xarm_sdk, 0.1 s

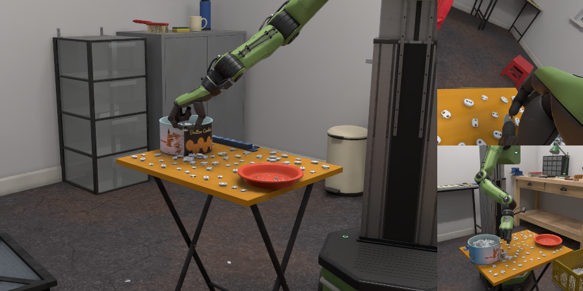R 409 -607 91, 6 -11 -99, 36 -92 13, 4, tips 18 33 107, 19 59 108, 6 45 63, -10 43 56. Base. Camera 1883 18 444, -92 -32 -24, -33 94 1
arm.set_servo_cartesian([409.4, -607.2, 90.9, 172.7, -0.9, 21.4])
arm.set_gripper_position(37)
arm.move_thumb(18.0, 33.0, 106.7)
arm.move_index(18.7, 59.0, 107.8)
arm.move_middle(6.3, 45.2, 62.9)
arm.move_ring(-10.0, 43.1, 55.9)
base.move(0.0, 0.0, 0.0)

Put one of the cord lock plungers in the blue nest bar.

arm.set_servo_cartesian([411.1, -602.9, 84.7, 171.3, 0.3, 30.4])
arm.set_gripper_position(0)
arm.move_thumb(18.1, 37.9, 104.6)
arm.move_index(19.3, 54.0, 105.1)
arm.move_middle(6.3, 45.3, 62.9)
arm.move_ring(-10.0, 42.6, 56.6)
